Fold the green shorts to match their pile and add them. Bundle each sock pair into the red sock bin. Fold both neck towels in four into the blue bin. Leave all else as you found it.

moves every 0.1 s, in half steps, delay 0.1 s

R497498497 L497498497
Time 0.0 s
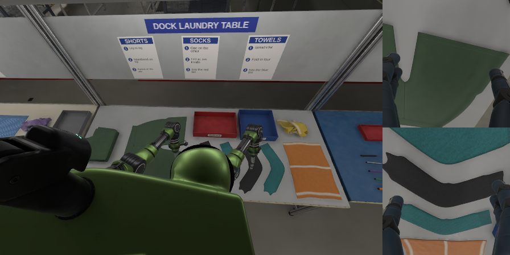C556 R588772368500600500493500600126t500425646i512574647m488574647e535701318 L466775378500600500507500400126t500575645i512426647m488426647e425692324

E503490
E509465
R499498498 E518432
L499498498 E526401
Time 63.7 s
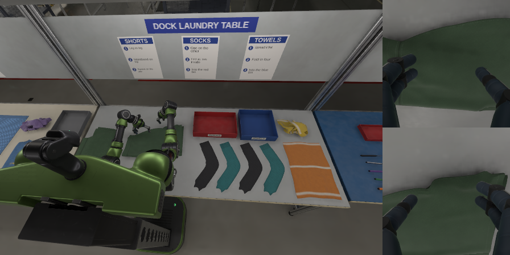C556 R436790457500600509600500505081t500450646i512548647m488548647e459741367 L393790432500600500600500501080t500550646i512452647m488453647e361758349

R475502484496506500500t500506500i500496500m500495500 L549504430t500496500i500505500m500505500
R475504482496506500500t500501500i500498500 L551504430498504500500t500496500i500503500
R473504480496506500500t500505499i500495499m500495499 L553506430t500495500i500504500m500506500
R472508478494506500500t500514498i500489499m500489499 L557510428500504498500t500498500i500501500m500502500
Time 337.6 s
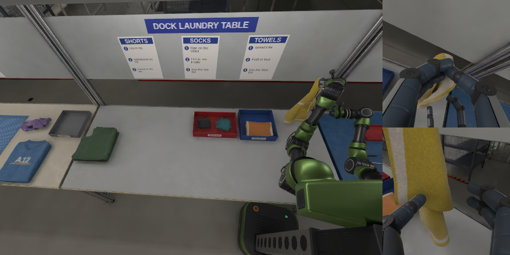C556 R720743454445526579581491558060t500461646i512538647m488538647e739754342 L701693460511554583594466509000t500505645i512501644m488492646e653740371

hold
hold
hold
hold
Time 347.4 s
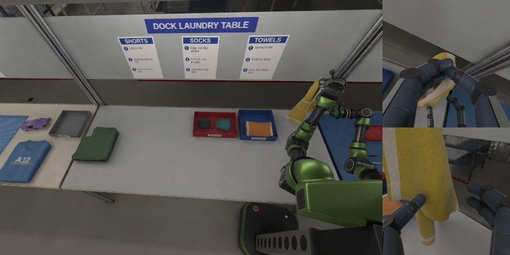C556 R720743454445526579581491558060t500461646i512538647m488538647e739754342 L701693460511554583594466509000t500505645i512501644m488492646e653740371

hold
hold
hold
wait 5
R494500467501516504500t500503500i500497500m500497500
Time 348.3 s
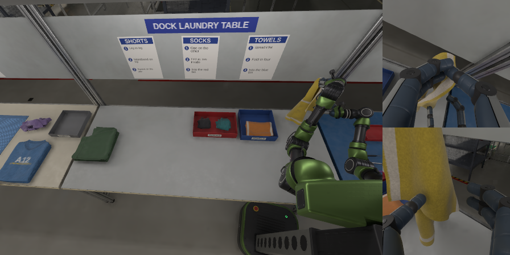C556 R720743454445526579581491558060t500461646i512538647m488538647e739754342 L701693460511554583594466509000t500505645i512501644m488492646e653740371

R490502436502530508500t500505500i500495500m500495500
R485504415502542510500t500505500i500495500m500495500
R481498414505544511500i500497499m500497499
R472498422505544511500t500510498i500492499m500492499
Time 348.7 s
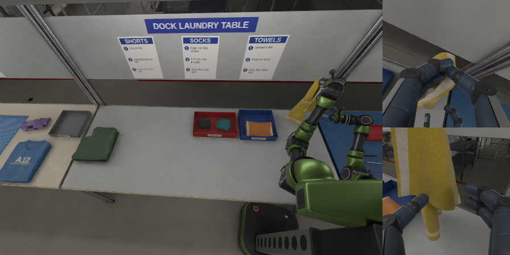C556 R719744443461524589591494542050t500466646i512533647m488533647e733768327 L701692460511554583594466509000t500505645i512501644m488492646e653740371

R463500433505546511500t500504499i500497499m500497499
R451502442502546510500t500499500i500500501m500500501
R440500451504546507500i500503501
R435500465503546505500
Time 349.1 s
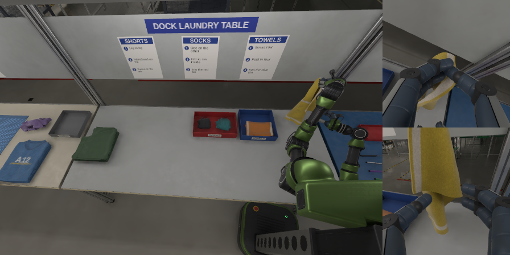C556 R713744434484521596599499517046t500468645i512531647m488531647e724778311 L701693460511554583594466509000t500505645i512501644m488492646e653740371

R433500478505546503500i500501500m500501500
R432500490505546503500
R431500497504548501500
R428498499504548501500
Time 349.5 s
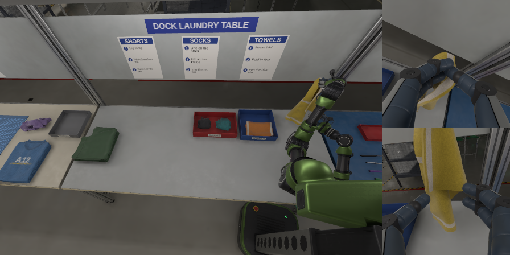C556 R703745432509519598600500491047t500467645i512532647m488532647e716781303 L701692460511554583594466509000t500505645i512501644m488492646e653740371

R428496501504544499500
R446496499504532499500
hold
hold
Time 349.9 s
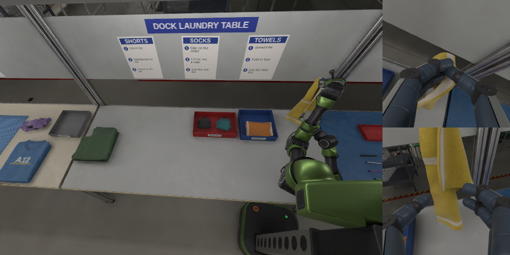C556 R694744432529518594596500471048t500467645i512532647m488532647e711781303 L701693460511554583594466509000t500505645i512501644m488492646e653740371

hold
hold
hold
hold
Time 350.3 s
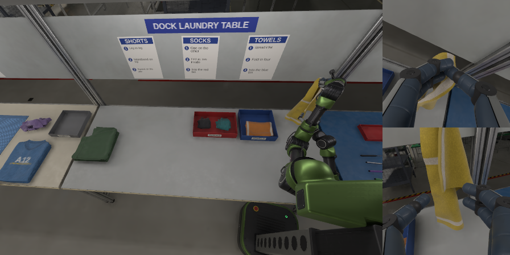C556 R694744432530517594595500470048t500467645i512532647m488532647e711781303 L701693460511554583594466509000t500505645i512501644m488492646e653740371

hold
hold
hold
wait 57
R503498512t500507500i500492500m500492500
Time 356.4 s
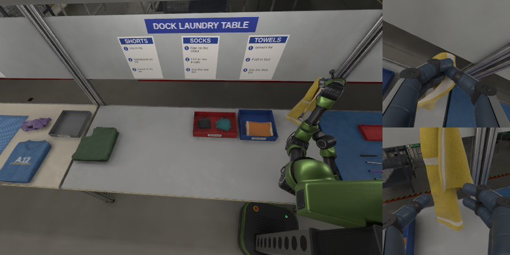C556 R694744432530517594595500470048t500467645i512532647m488532647e711781303 L701693460511554583594466509000t500505645i512501644m488492646e653740371

R504498526t500502500i500497500m500498500
R509498537t500511498i500491498m500491498
R508500541t500505500i500494500m500494500 L500498498
R511500543m500495500
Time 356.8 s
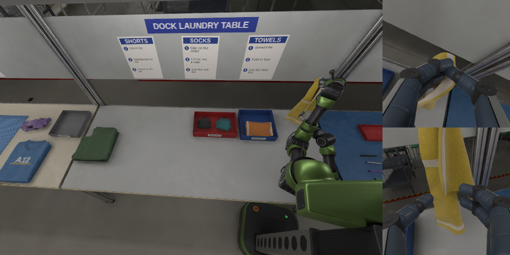C556 R695744437530517594595500470031t500476644i512524646m488524646e710779307 L701693460511554583594466509000t500505645i512501644m488492646e653740371

R511500543500502500500i500500501m500500501
R510500541t500511497i500492498m500492498
R510498539t500502500i500499500m500498500
R507498527t500505499i500494499m500495499
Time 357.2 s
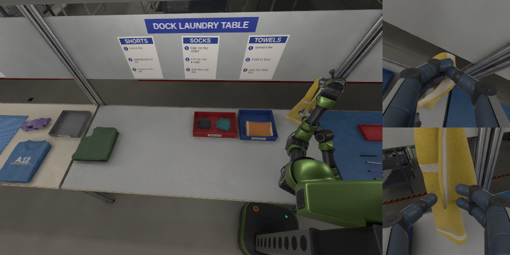C556 R697745445530517594595500469020t500482644i512519646m488519646e710777313 L701692460511554583594466509000t500505645i512501644m488492646e653740371

Rt500496502i500502501m500502501
hold
hold
hold
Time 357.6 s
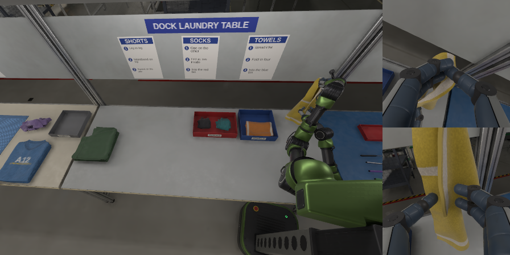C556 R697744447530517594595500469025t500478646i512521647m488521647e710777314 L701692460511554583594466509000t500505645i512501644m488492646e653740371

Rt500501500i500499500m500499500
Rt500505500i500495500m500495500
hold
Rt500505500i500495500m500495500
Rt500506500i500495500m500495500
Rt500505500i500495500m500495500
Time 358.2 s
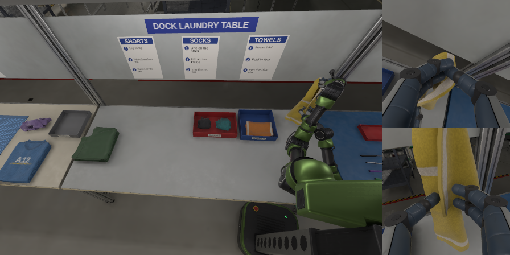C556 R698745447530517594595500469015t500484646i512515647m488516647e710777314 L701692460511554583594466509000t500505645i512501644m488492646e653740371

Rt500506500i500495500m500495500
Rt500506500i500494500m500495500
Rt500506500i500494500m500495500
Rt500506500i500494500m500495500
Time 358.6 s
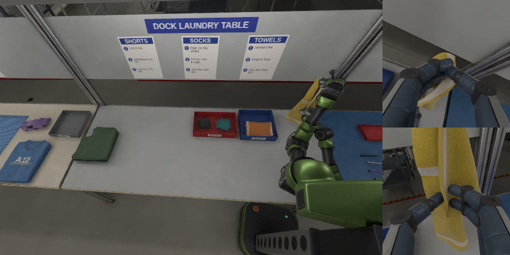C556 R697744447530517594595500469003t500490646i512510647m488510647e710777314 L701692460511554583594466509000t500505645i512501644m488492646e653740371

Rt500506500i500494500m500494500
Rt500505499i500493499m500493499
Rt500502499i500492499m500492499
Rt500510495i500491496m500492496
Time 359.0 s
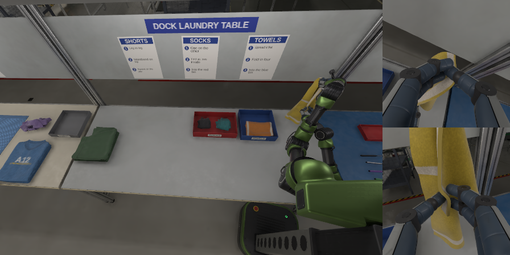C556 R697744447530517594595500469000t500491648i512508649m488508648e710777314 L701692460511554583594466509000t500505645i512501644m488492646e653740371

Rt500521490i500484492m500486493
Rt500529484i500478488m500480489
Rt500530482i500477487m500478488
hold
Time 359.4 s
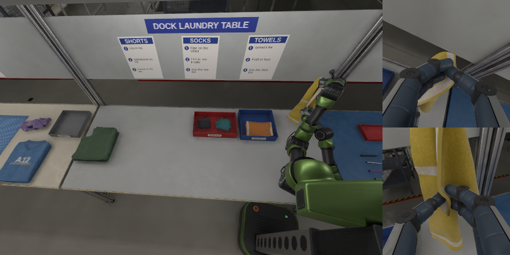C556 R697744447530517594595500469000t500493647i512506648m488506647e710777314 L701693460511554583594466509000t500505645i512501644m488492646e653740371

hold
hold
hold
hold
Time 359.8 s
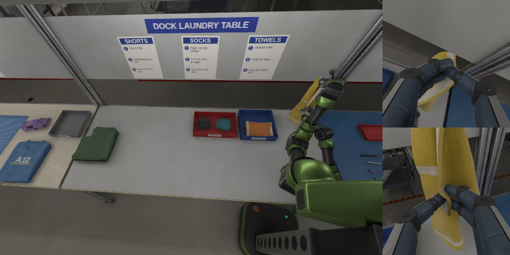C556 R697744447530517594595500469000t500493647i512506648m488506647e710777314 L701693460511554583594466509000t500505645i512501644m488492646e653740371

hold
hold
hold
hold
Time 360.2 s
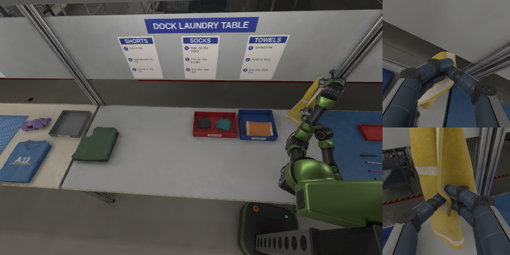C556 R697744447530517594595500469000t500493647i512506648m488506647e710777314 L701692460511554583594466509000t500505645i512501644m488492646e653740371

hold
hold
hold
hold
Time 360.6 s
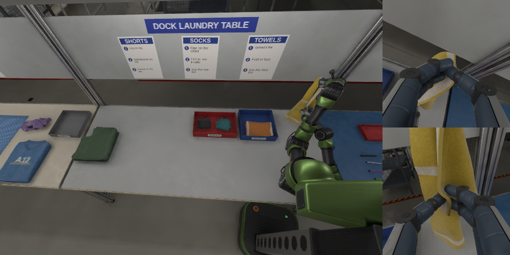C556 R697744447530517594595500469000t500493647i512506648m488506647e710777314 L701692460511554583594466509000t500505645i512501644m488492646e653740371

hold
hold
hold
hold
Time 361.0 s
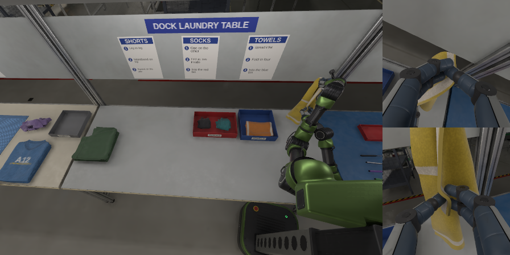C556 R697744447530517594595500469000t500493647i512506648m488506647e710777314 L701692460511554583594466509000t500505645i512501644m488492646e653740371

hold
hold
hold
hold
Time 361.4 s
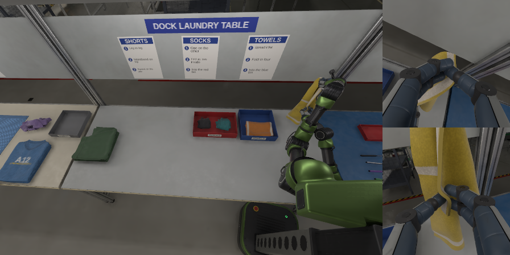C556 R698744447530517594595500469000t500493647i512506648m488506647e710777314 L701692460511554583594466509000t500505645i512501644m488492646e653740371

hold
hold
hold
hold
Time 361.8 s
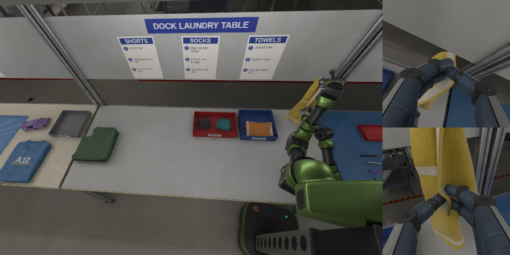C556 R697744447530517594595500469000t500493647i512506648m488506647e710777314 L701692460511554583594466509000t500505645i512501644m488492646e653740371

hold
hold
hold
hold
hold
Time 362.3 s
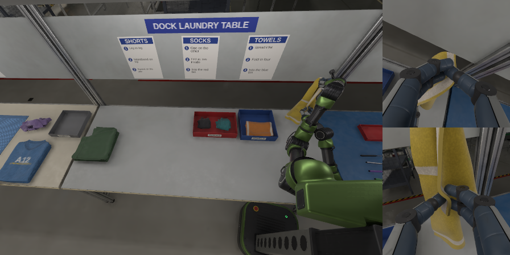C556 R697744447530517594595500469000t500493647i512506648m488506647e710777314 L701692460511554583594466509000t500505645i512501644m488492646e653740371

hold
hold
hold
hold
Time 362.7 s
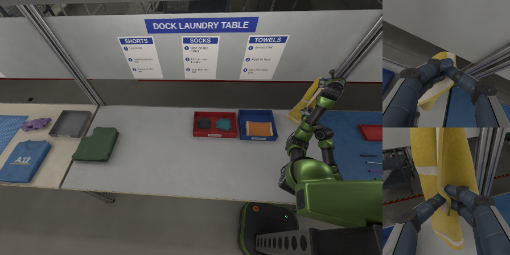C556 R697744447530517594595500469000t500493647i512506648m488506647e710777314 L701692460511554583594466509000t500505645i512501644m488492646e653740371

hold
hold
R518498498497498488500 L495498497
R536496495494496475500 L493498498500500502500
R550492496491494465500 L489498499
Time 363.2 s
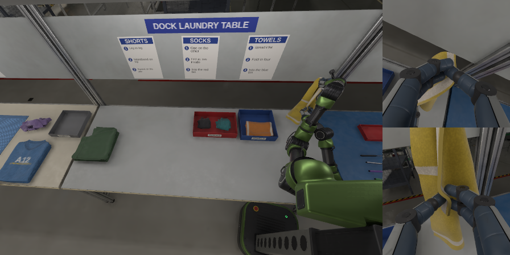C556 R698745447530517594595499469000t500493647i512506648m488506647e710777314 L701692460511554583594466509000t500505645i512501644m488492646e653740371

R554488495491494463500 L489500499502502501500
R555484497491494463500 L487500497502502501500
R553482497493494463500 L487502497
R553482497490494461500 L485502498501502504500
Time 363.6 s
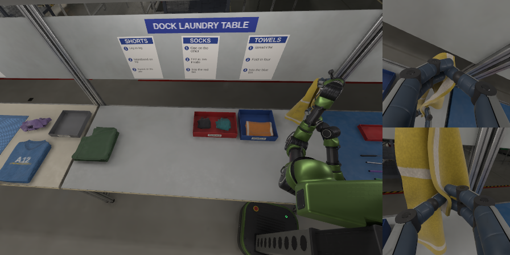C556 R708743446531516594593476473000t500493646i512506648m488505647e714776316 L699693460511553584594467508000t500505645i512501644m488492646e652741371

R551480498490494461500 L485502498
R549478498490494461500 L483504498501502504500
R548476500491494463500 L483504498
R548472502491494463500 L481506499500502502500
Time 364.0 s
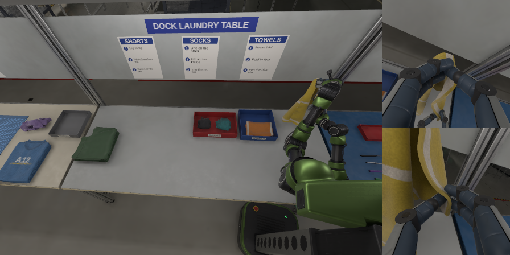C556 R716740446530514594587455479000t500493646i512506648m488505647e716774320 L697693460511553584595469507000t500505645i512501644m488492646e650742371

R547468505490494461500 L481506499502502501500
R548462509490494461500 L481508497
R546460511490494461500 L479510497502502501500
R545454514491494463500 L479512497500502502500
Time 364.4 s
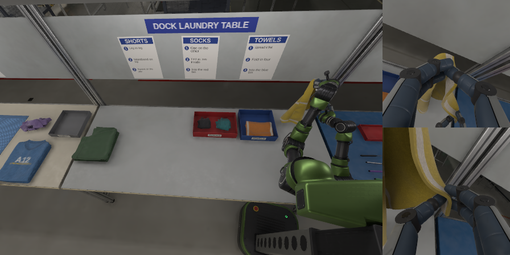C556 R724735447530512595576437484000t500493646i512506648m488505647e719771325 L694695460512553584595469506000t500505645i512501644m488492646e648744371

R541452515491494463500 L477514498501502504500
R537450516491494463500 L479514497
R534448514490494461500 L478512495
R528448512490494461500 L480512495500502502500
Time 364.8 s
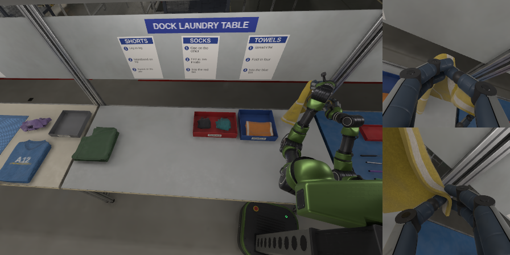C556 R731727450529511595561422491000t500493646i512506648m488505647e721765333 L691697460512552584596471505000t500505645i512501644m488492646e645746371

R521450511490494461500 L481512497500502502500
R517450510490494461500 L483510496
R515450509490494461500 L485510498502502501500
R512450507491494463500 L487510497503502503500
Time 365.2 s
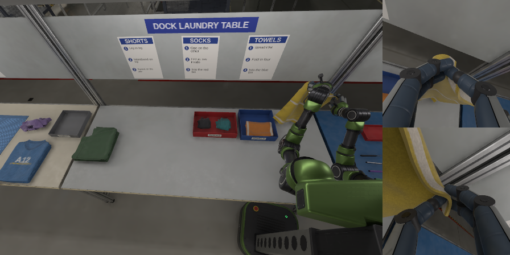C556 R734719452527510596543410497000t500494646i512506648m488505647e722760340 L688699460512552584596472504000t500505645i512501644m488492646e643748370

R512448507493494463500 L487510497
R510448508493494463500 L487510497
R510448506490494461500 L485508498500502502500
R506446507490494461500 L487508497
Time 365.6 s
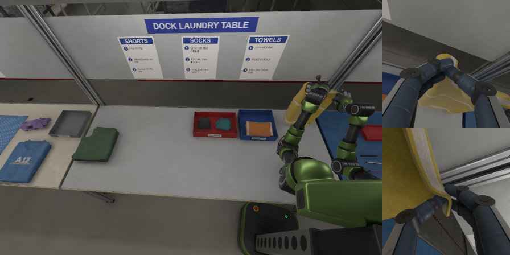C556 R736711454526509596523403503000t500494646i512506648m488505647e722754345 L686701460512551585596473503000t500505645i512501644m488492646e642750369

R503448505491494463500 L487508497500502502500
R503462503494496475500
R502478500
R501492498499500494500
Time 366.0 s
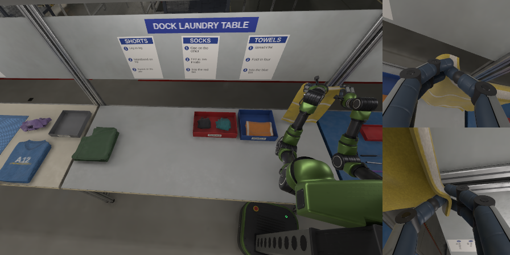C556 R737704455524509597505400508000t500494646i512506648m488505647e721749349 L684703460512551585596474502000t500505645i512501644m488492646e640751369

hold
hold
hold
hold
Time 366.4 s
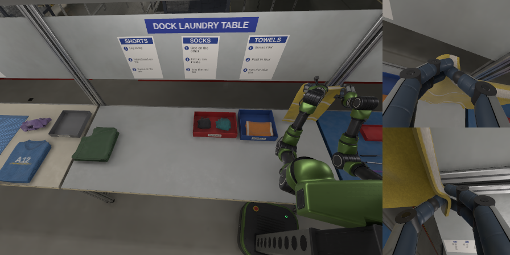C556 R737704455524509597503400509000t500494646i512506648m488505647e721749350 L684703460512551585596474502000t500505645i512501644m488492646e640751369

hold
hold
hold
hold
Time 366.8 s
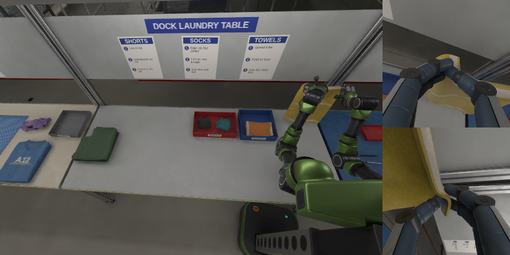C556 R737704455524509597503400509000t500494646i512506648m488505647e721749350 L684703460512551585596474502000t500505645i512501644m488492646e640751369

L497500497
Re501498496 Le497498495
R501500498e500494492 Le496496491
Re501490487 Le495492487
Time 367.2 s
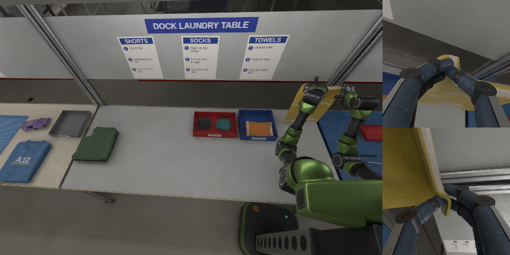C556 R737704455524509597503400509000t500494646i512506648m488505647e721749349 L684703460512551585596474502000t500505645i512501644m488492646e640751369

Re500488485 Le492490485
Re500486482 L500500498e491488482
Re499484480 Le491484480
Re500480477 Le490482476
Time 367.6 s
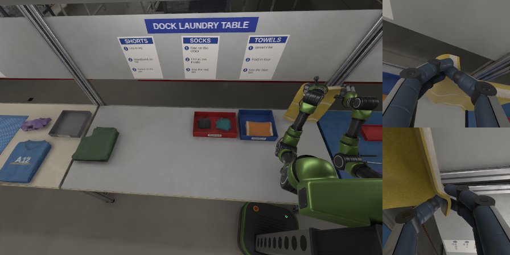C556 R737704455524509597503400508000t500494646i512506648m488505647e721747346 L684703460512551585596474502000t500505645i512501644m488492646e639748366

Re500478473 Le487480474
Re500476473 Le487478472
Re499474471 Le487476472
Re499472471 Le487474472
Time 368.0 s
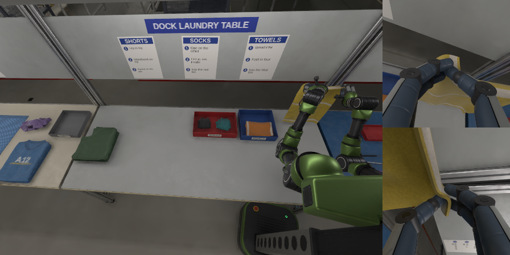C556 R737704455524509597503400508000t500494646i512506648m488505647e721743342 L684703460512551585596474502000t500505645i512501644m488492646e637745362

Re499472471 Le486472470
Re499470471 Le486472470
Re499470471 Le487470472
Re500468473 Le487470472
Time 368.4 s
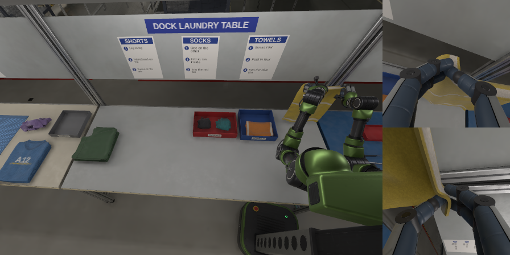C556 R737704455524509597503400508000t500494646i512506648m488505647e720738338 L684703460512551585596474502000t500505645i512501644m488492646e635740357

Re500468473 Le487468472
Re500466473 Le487466472
Re500466475 Le487466474
Re499468480 L497498497e490470478
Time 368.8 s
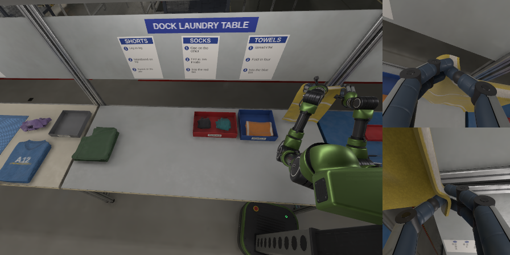C556 R737704455524509597503400508000t500494646i512506648m488505647e720733333 L684703460512552585596474502000t500505645i512501644m488492646e633735352

R500500498e500474484 Le491474482
R500498498e499478488 Le492478485
Re500482490 Le495482489
L500498498
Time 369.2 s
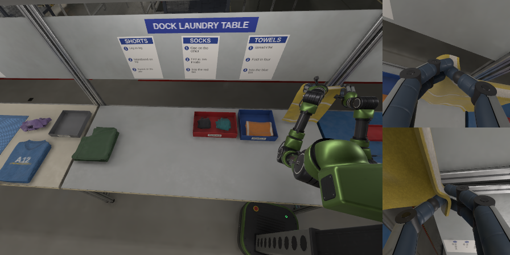C556 R737704455524509597503400508000t500494646i512506648m488505647e720729331 L684703460512552585596474502000t500505645i512501644m488492646e631731350

Re501490496 Le497490497
hold
hold
hold
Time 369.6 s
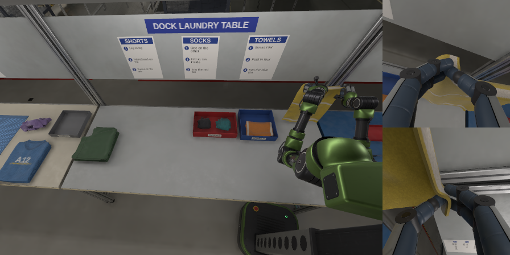C556 R737704455524509597503400509000t500494646i512506648m488505647e720728330 L684703460512552585596474502000t500505645i512501644m488492646e631730349

hold
hold
L498496499
R500498500 L498496500 B499500500
